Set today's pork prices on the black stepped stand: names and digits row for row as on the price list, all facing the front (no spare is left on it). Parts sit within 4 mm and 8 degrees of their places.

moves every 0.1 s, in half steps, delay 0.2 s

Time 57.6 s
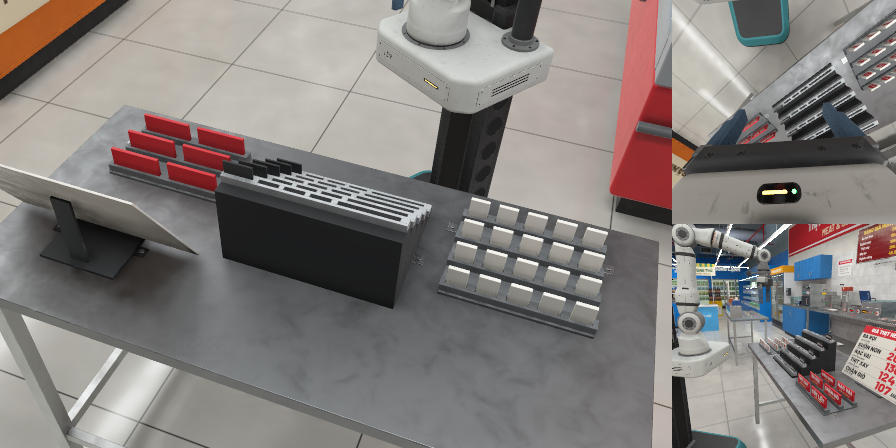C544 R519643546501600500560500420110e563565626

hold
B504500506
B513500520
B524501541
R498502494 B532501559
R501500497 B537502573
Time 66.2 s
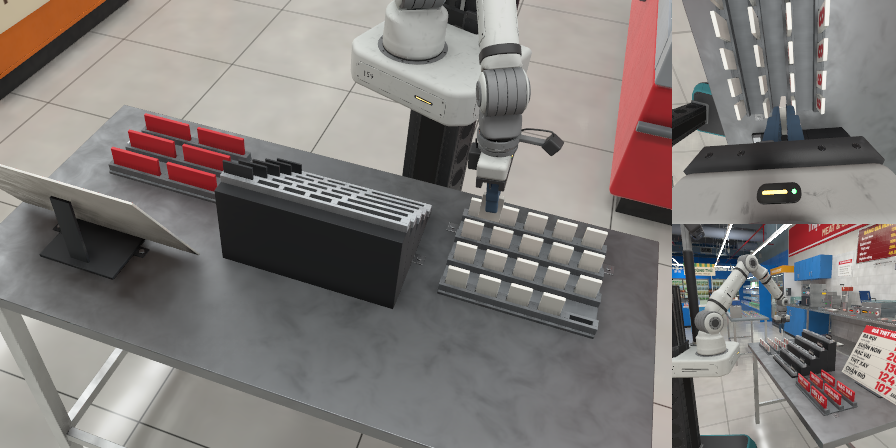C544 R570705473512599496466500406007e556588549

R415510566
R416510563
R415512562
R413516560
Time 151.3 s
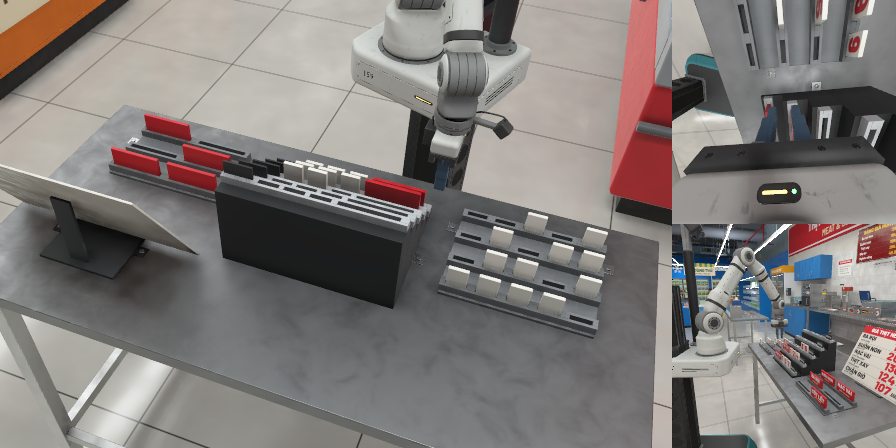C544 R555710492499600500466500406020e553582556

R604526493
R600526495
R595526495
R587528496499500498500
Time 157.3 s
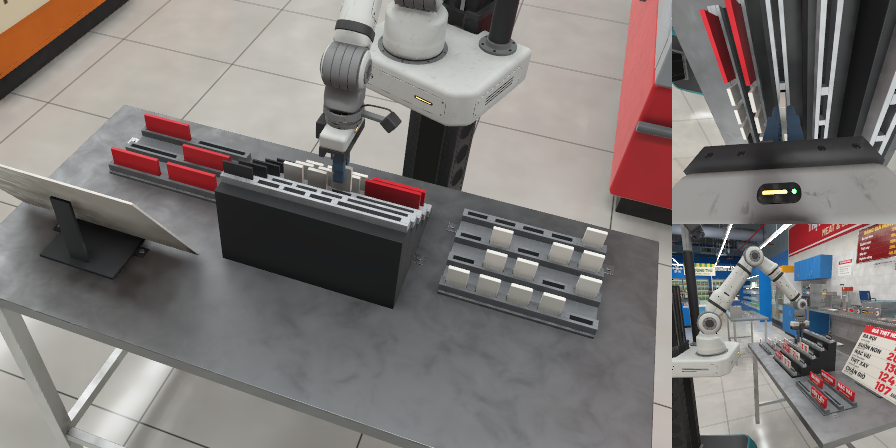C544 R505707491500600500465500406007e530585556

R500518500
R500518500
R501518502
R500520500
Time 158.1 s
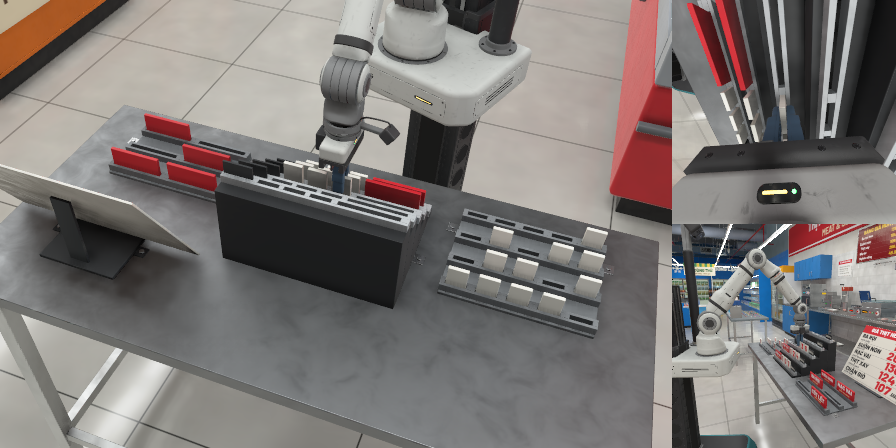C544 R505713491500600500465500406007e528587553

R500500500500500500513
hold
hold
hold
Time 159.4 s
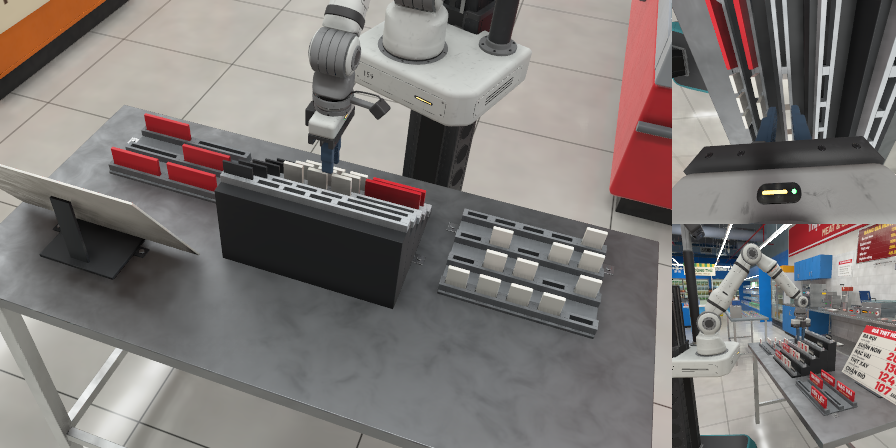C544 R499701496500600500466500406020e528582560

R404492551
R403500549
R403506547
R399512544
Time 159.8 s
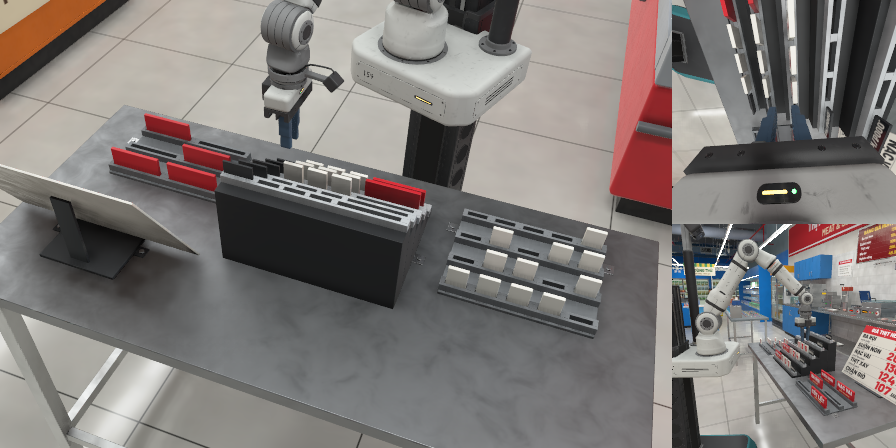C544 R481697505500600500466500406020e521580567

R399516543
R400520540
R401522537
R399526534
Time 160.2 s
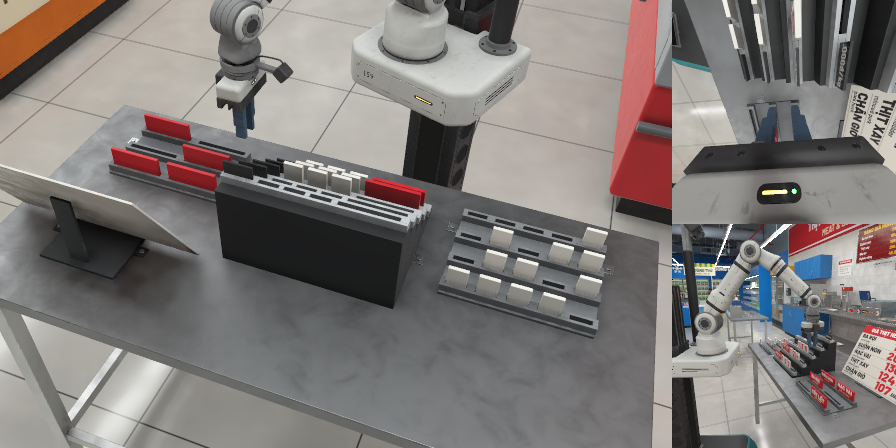C544 R457700516501600500466500406020e511583570

R398530532
R399532529
R401534528
R402538524
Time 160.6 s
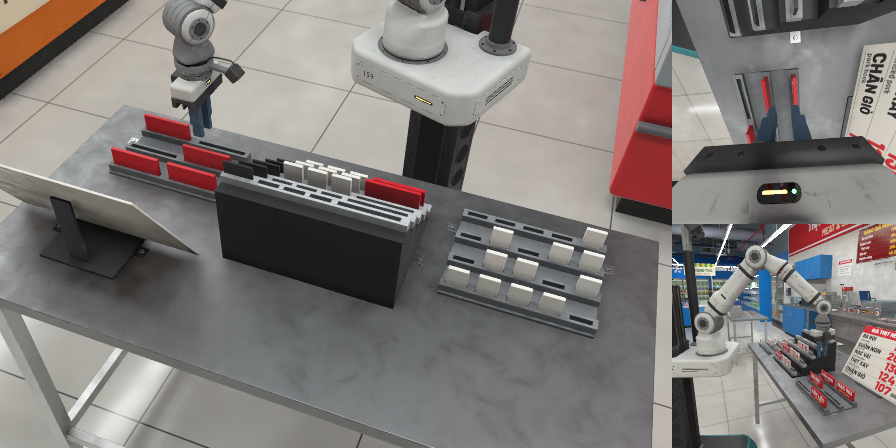C544 R438705523501600500466500406020e498591570

R403540521
R406542520
R414544517
R428540510
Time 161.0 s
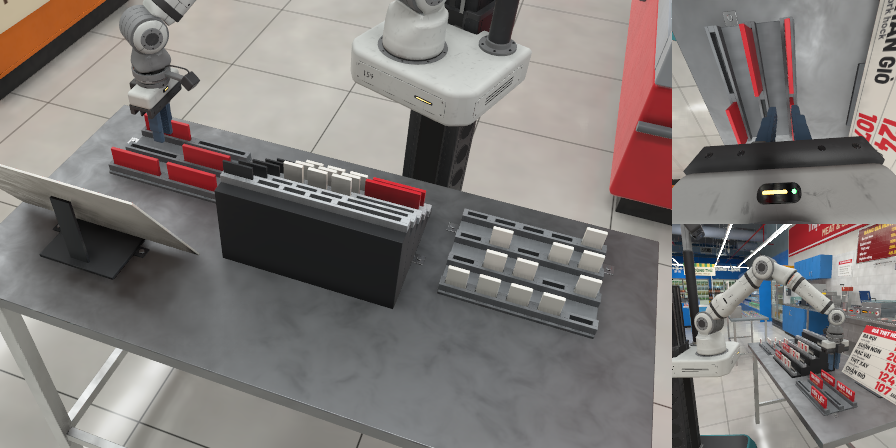C544 R414714529501600500466500406020e483603570

R446534505
R468526502
R484520502501500502500
R494512500
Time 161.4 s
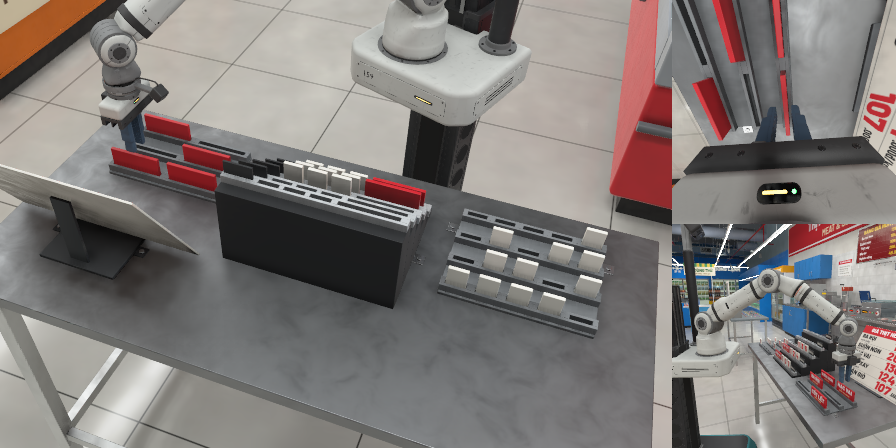C544 R401722531501600500466500406020e473617570

R498508501
R500502500
hold
hold
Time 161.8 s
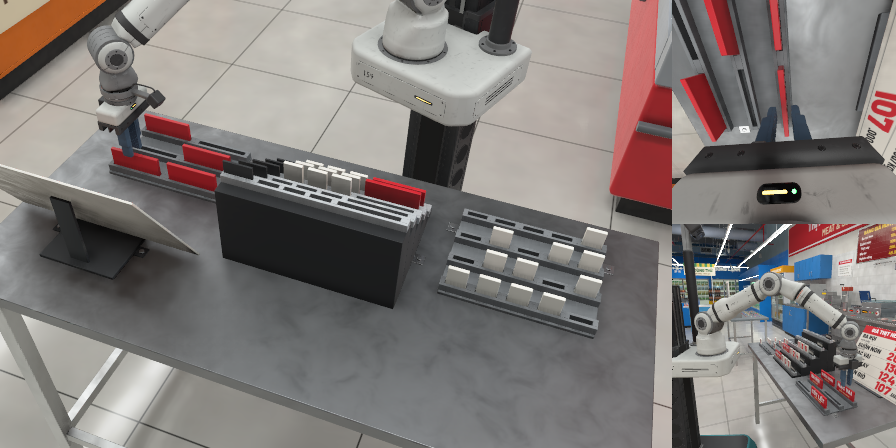C544 R399725532500600500466500406020e471620569

hold
R500522500
R500542500500500500494
R500544500
R500530500
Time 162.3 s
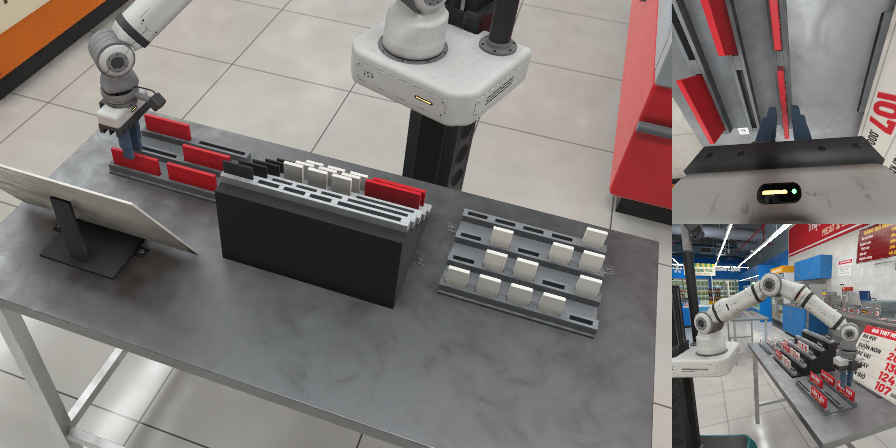C544 R399728532500600500466500406020e471621569

R500514500
hold
hold
R501498502500500500486
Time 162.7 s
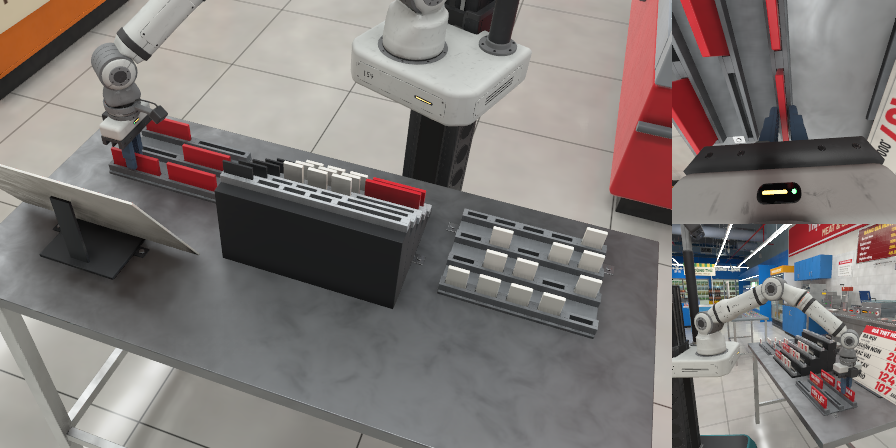C544 R399734532500600500466500406014e469625568

hold
R500500500
hold
hold
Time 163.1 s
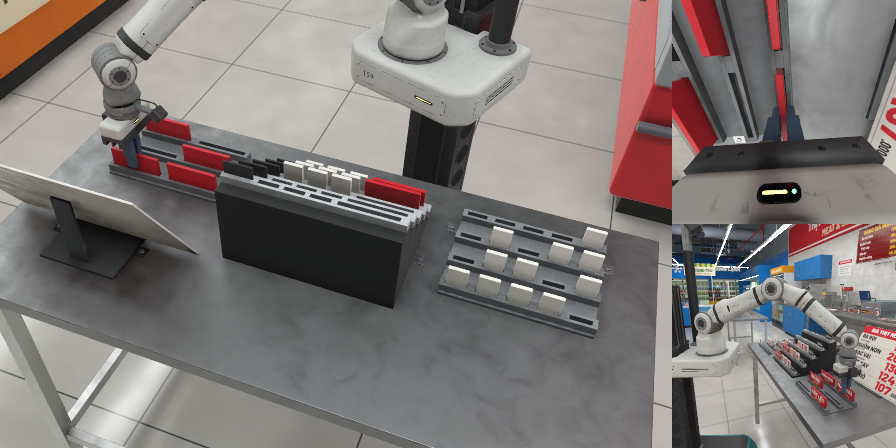C544 R399734532500600500466500406007e469625568

hold
R500484500
R500464500
R503434501
R508412499
R527406491
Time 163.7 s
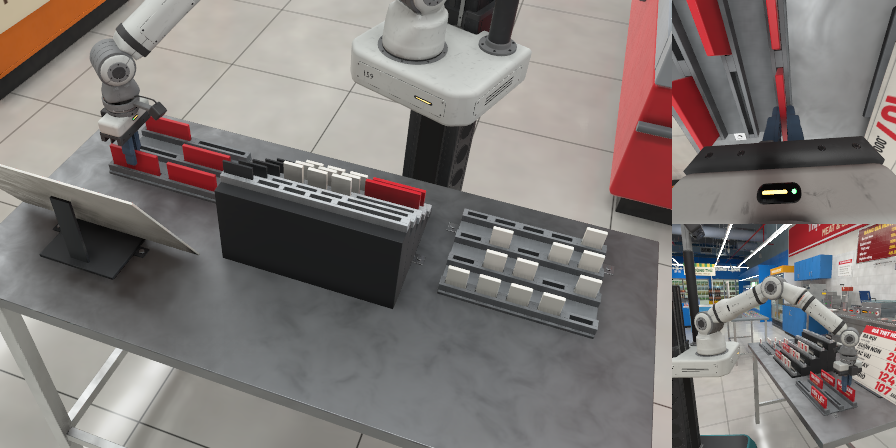C544 R399732532500600500466500406007e470623569

R551416483
R572430474
R583440470
R588452467
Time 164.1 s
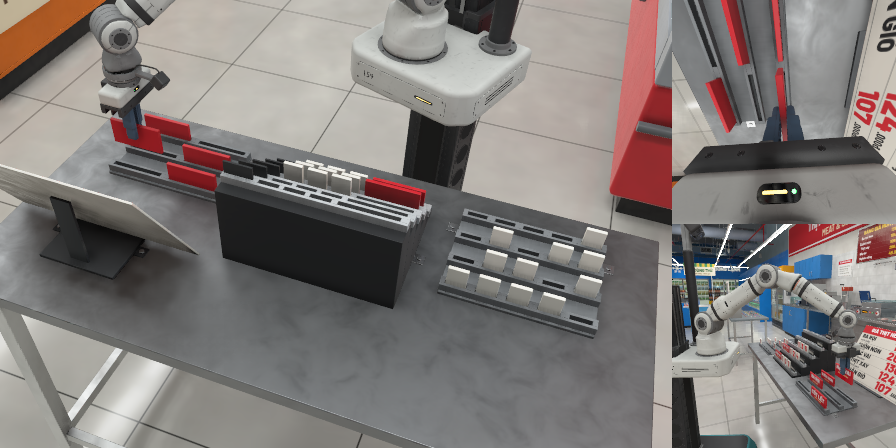C544 R403714530500600500466500406007e477610570

R592458466
R596462466
R598466465
R598470465
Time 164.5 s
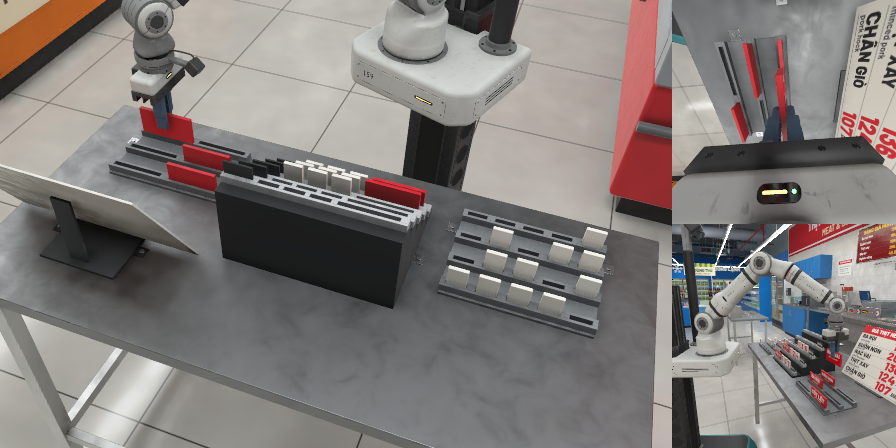C544 R423701522500600500466500406007e491597569

R596472464
R597472464
R597474464
R600478465
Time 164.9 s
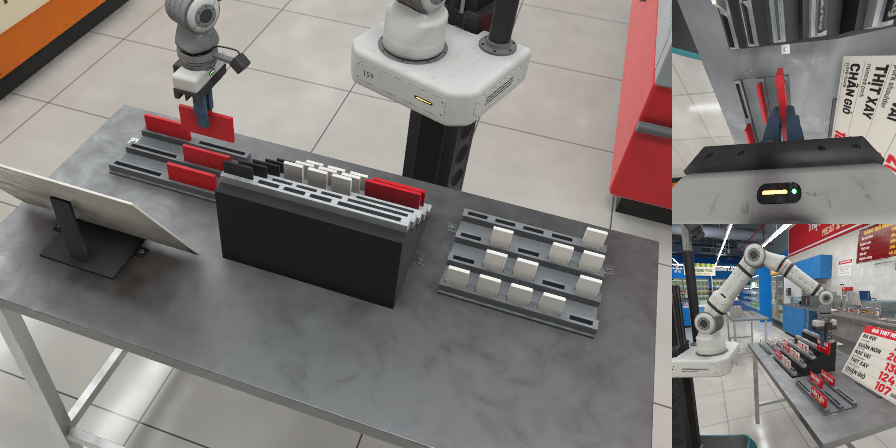C544 R444694515499600500466500406007e504587569

R600480465
R599482463
R597484464
R597486464
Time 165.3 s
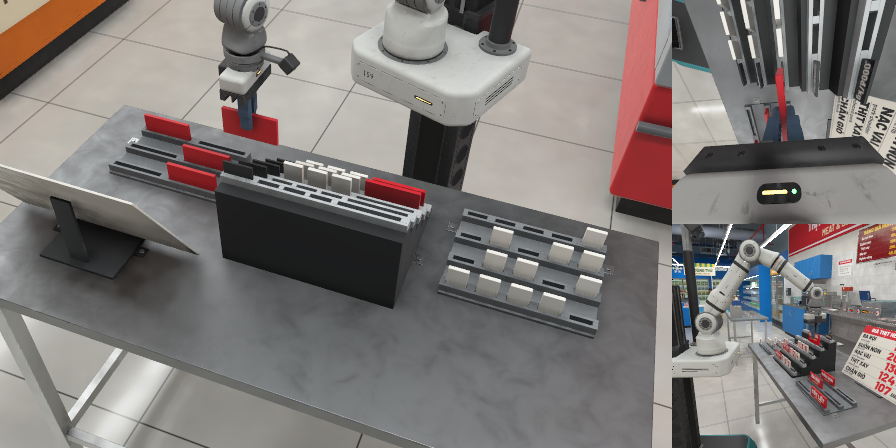C544 R465689507500600501466500406007e516582569

R599486463
R602490464
R602494464497500499500
R599500463
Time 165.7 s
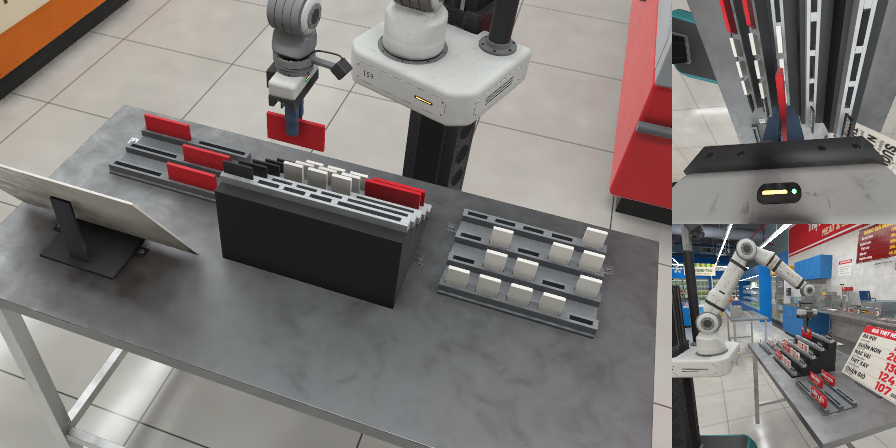C544 R486686498500600501466501406007e526579568

R599504463
R597514464
R594528465
R573548474
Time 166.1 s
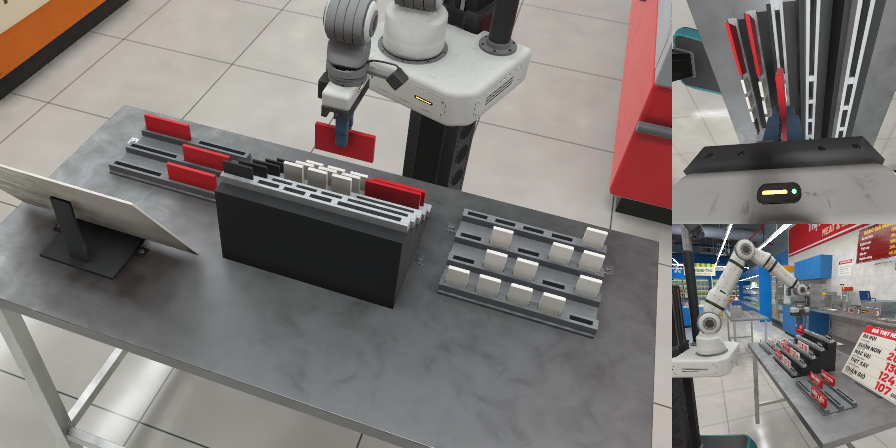C544 R508686490499600500466500406007e535578566

R549564482
R522566491
R507558497
R500540500
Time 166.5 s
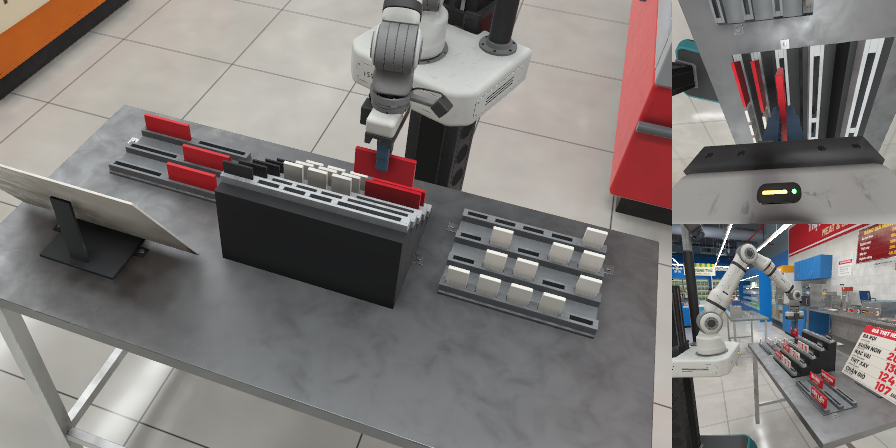C544 R524696484500600500466500406007e540581558

R498524501
R500512500
R501508502
R500504500
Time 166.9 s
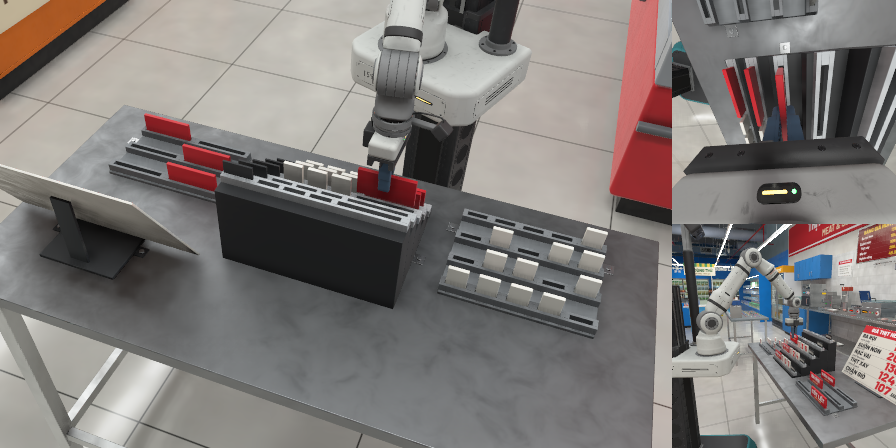C544 R525705484500600500466500406007e539585553

hold
hold
hold
R500506500
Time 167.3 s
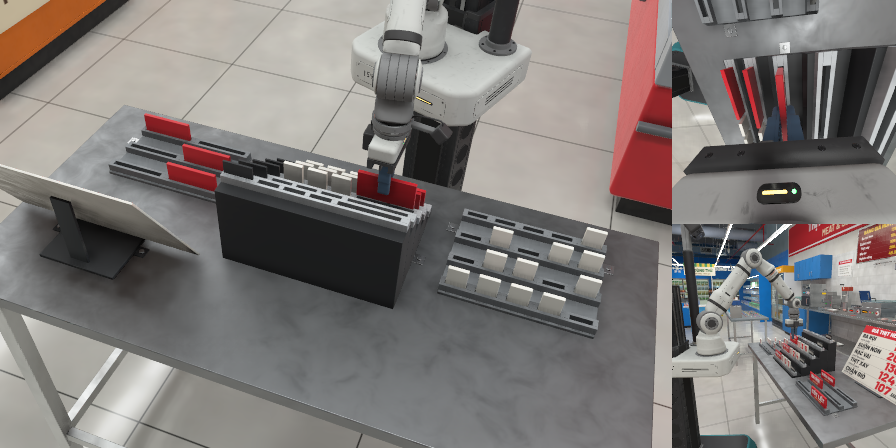C544 R525706484500600500466500406007e539585553

R500512500
R500516500
R500516500
R500520500
R500520500
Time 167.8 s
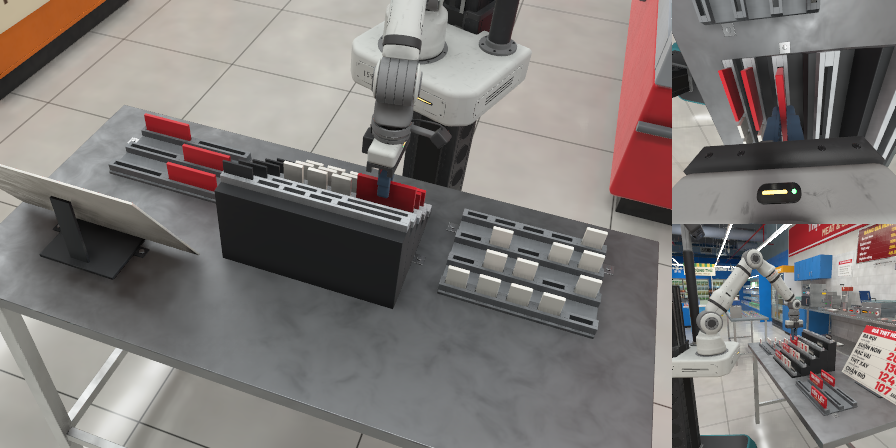C544 R525708484500600500466500406007e539586552

R500514500
hold
hold
R500500500500500500513
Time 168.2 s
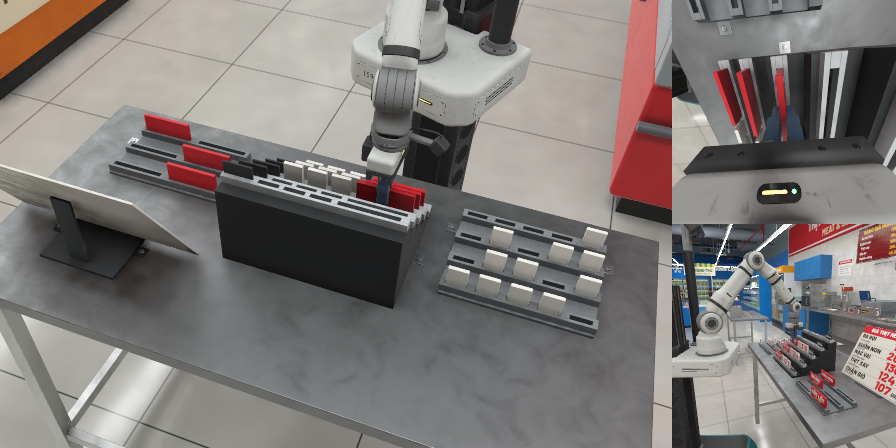C544 R525712484500600500465500406007e538588550

hold
hold
hold
hold
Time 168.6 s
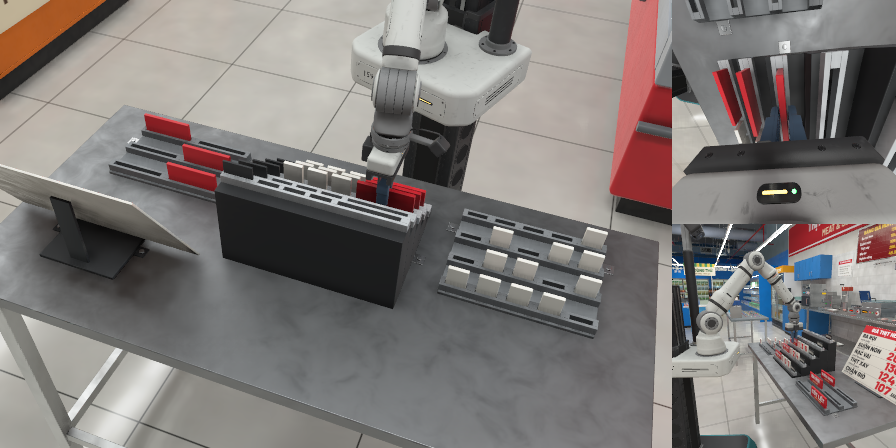C544 R525713484500600500465500406016e538588549

hold
R500484500
R504466500
R519446503
R536436504
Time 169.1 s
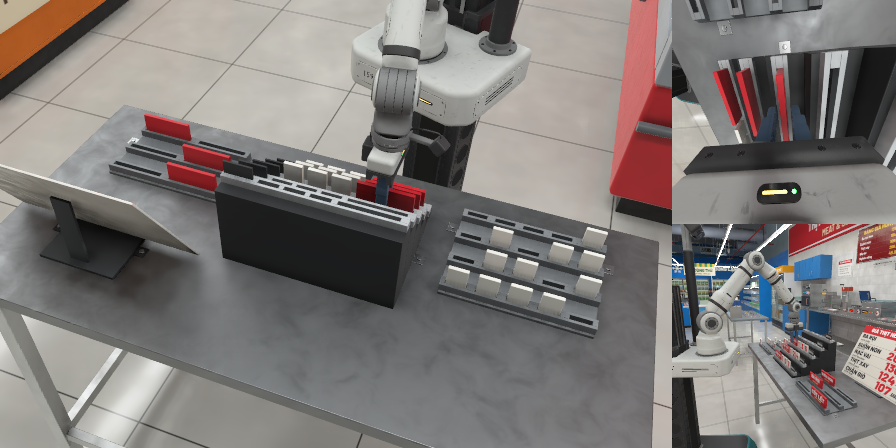C544 R525712484500600500466500406020e539587550

R564450502
R585476497
R599502487
R599518478
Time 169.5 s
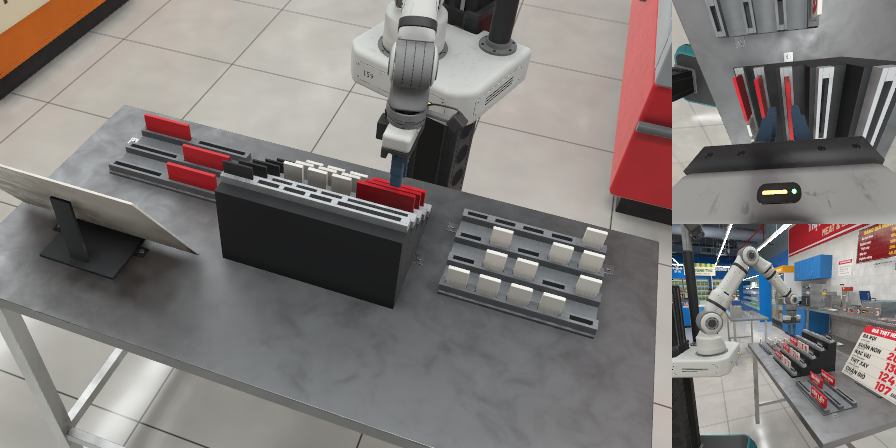C544 R530701484500600499465499406020e543582556

R594530471
R590538467
R584544458
R577550455
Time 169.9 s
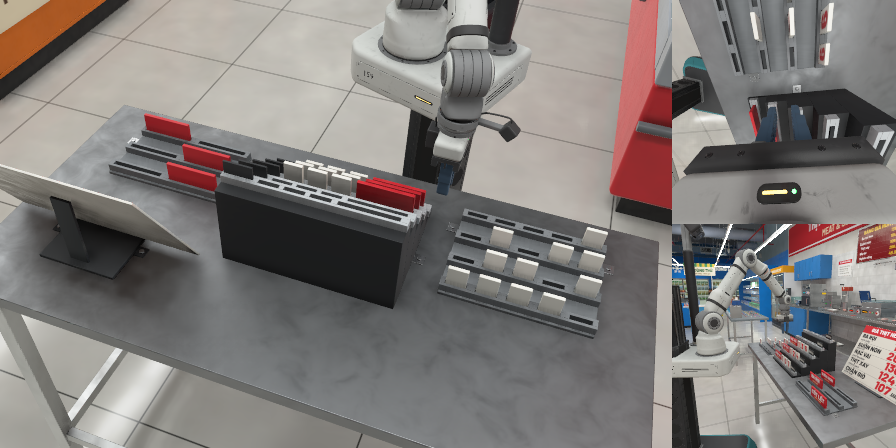C544 R554703480499600500466500406020e552585552

R565554453
R555556455
R539552464
R525546477499498498500
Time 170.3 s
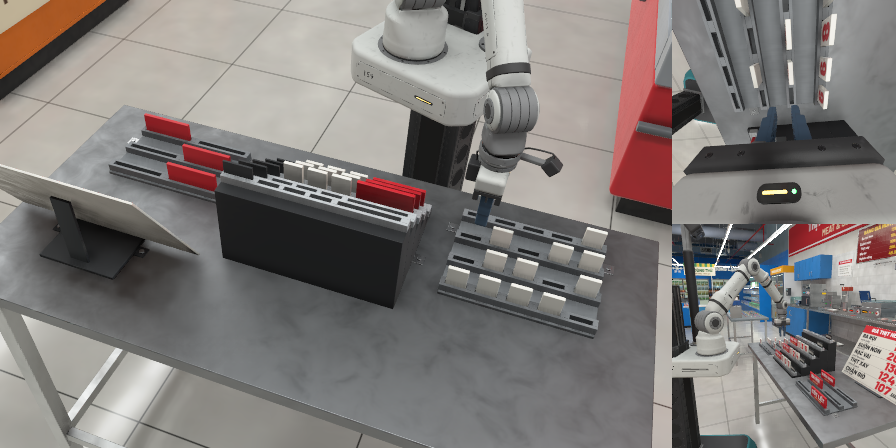C544 R569712471499600500465500406020e561595542

R512532488
R504522494
R501512497
R500508500
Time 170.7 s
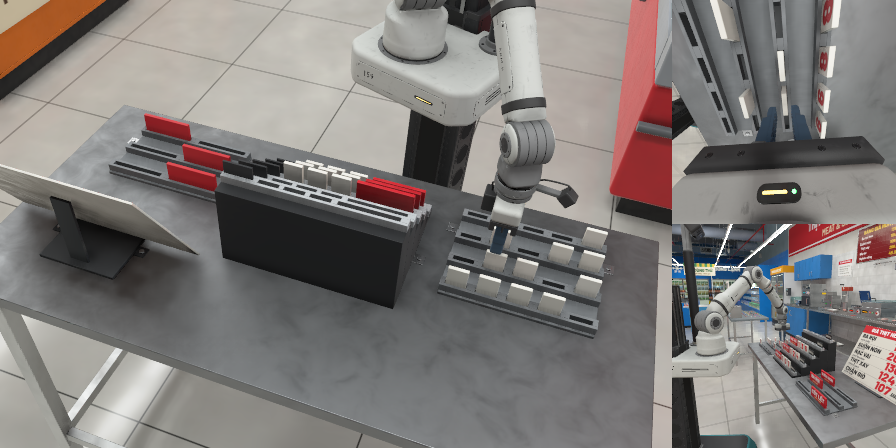C544 R576723465500600501466500406020e565603535

hold
hold
hold
R498520501
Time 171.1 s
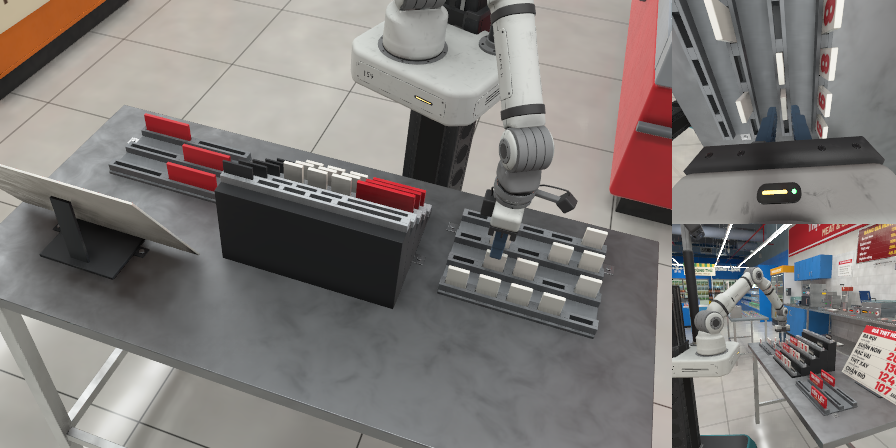C544 R577726464500600500466500406020e565605534

R498540501500500500494
R500544500
R499530498
R500516500
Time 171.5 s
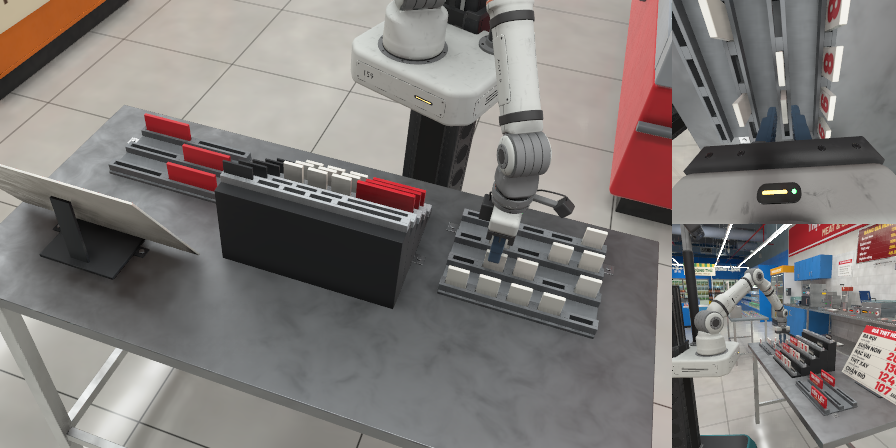C544 R576730465500600500466500406020e565607532

R500504500
hold
R500498500500500500486
hold
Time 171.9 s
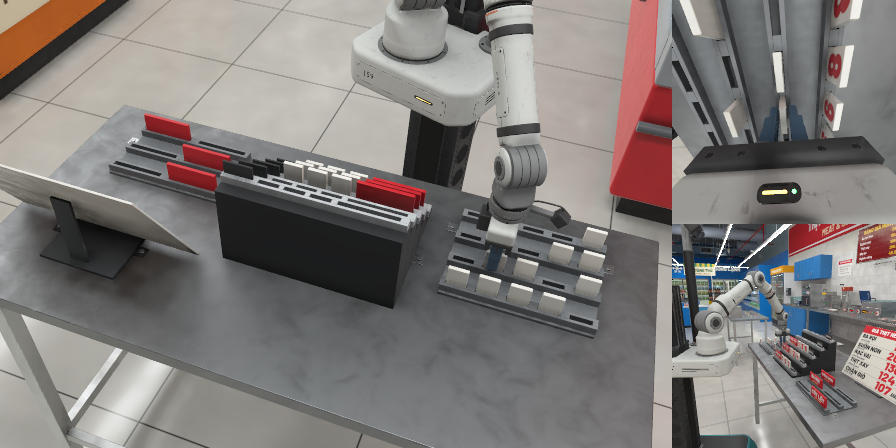C544 R576734464500600500466500406014e565610530

R500500500
hold
hold
hold
R500484500
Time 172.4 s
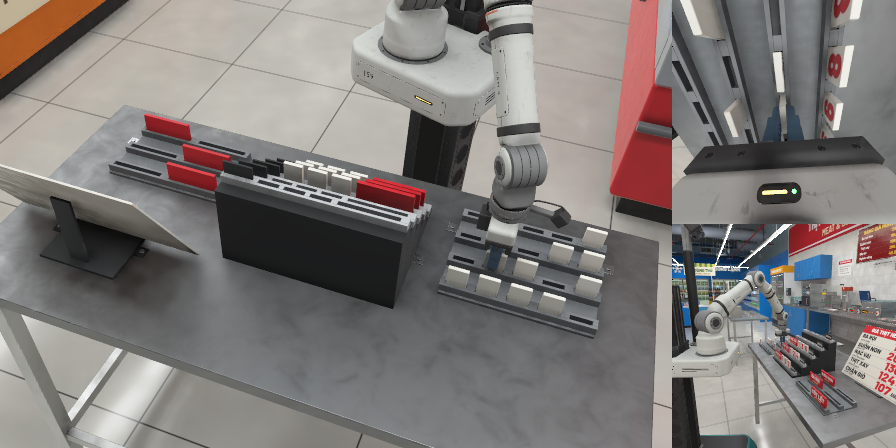C544 R576734464500600500466500406007e565610530

R500464500
R499434503
R495412504
R474404506
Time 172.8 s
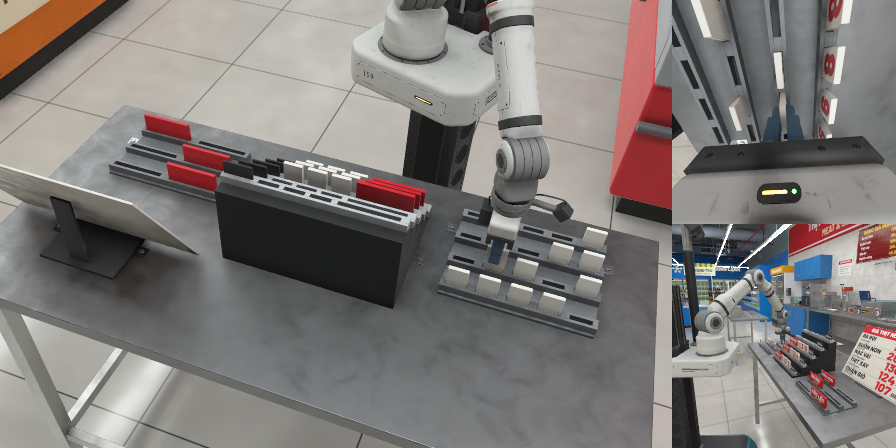C544 R576729464500600500466500406007e565607532

R450412510
R426428516
R415440520
R407452522
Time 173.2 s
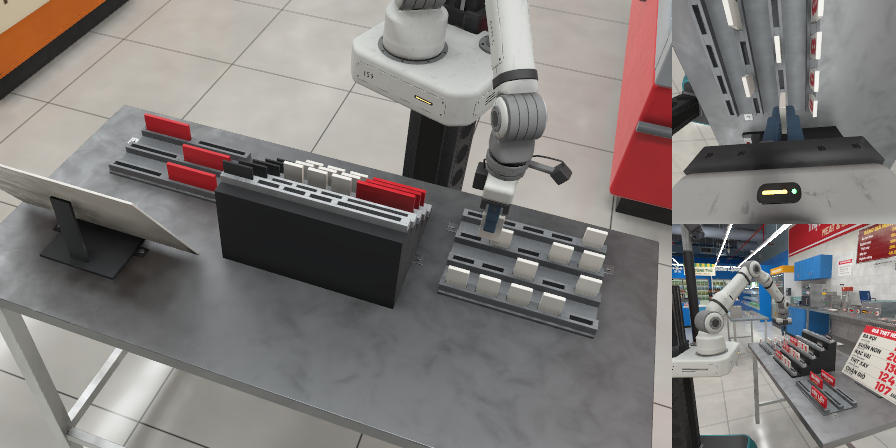C544 R569710466500600500466500406007e561596540

R403460521
R401466522
R399468523
R399472523
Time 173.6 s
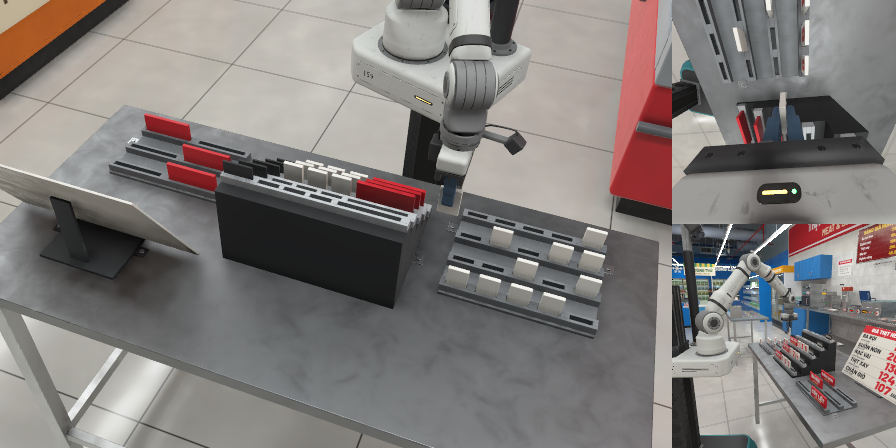C544 R551700470500600500466500406007e551589548

R399476523
R397480524
R397482524
R396484522501502502500
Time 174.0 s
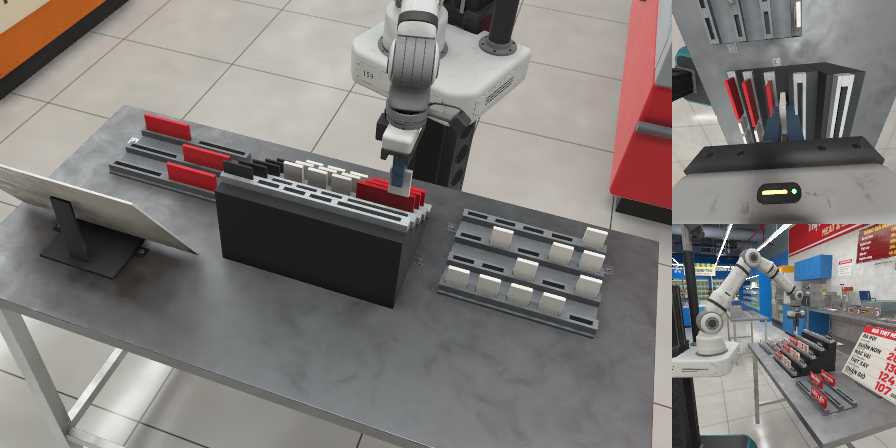C544 R527694476501600500466500406007e542585553

R396486522
R395490523
R395494524
R401500522
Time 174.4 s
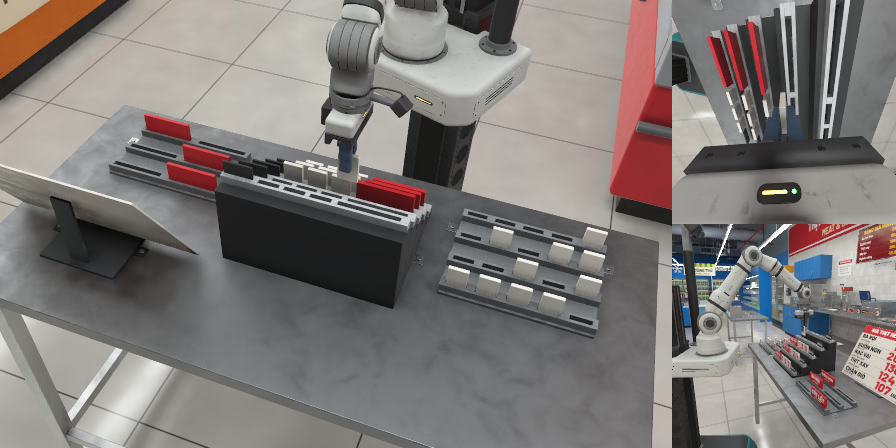C544 R504691481500600500466500406007e532584557

R408506519
R426516516
R446524512
R471522508
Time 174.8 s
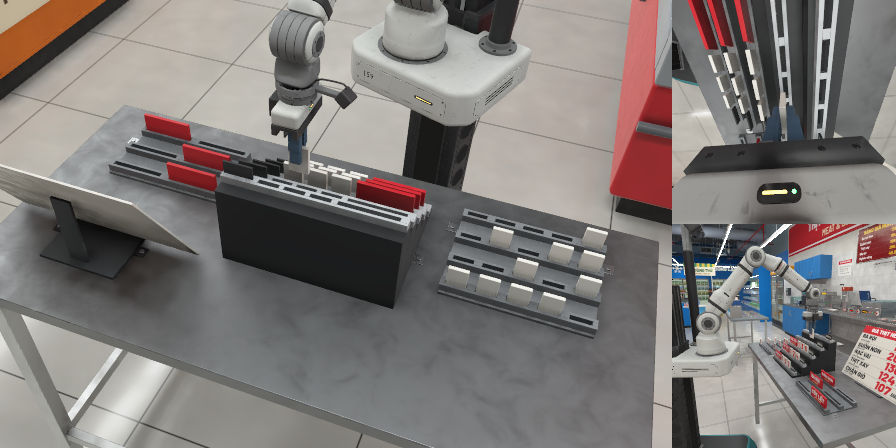C544 R484691485500600500466500406007e523586558

R486518504
R496512502
R500508500
hold
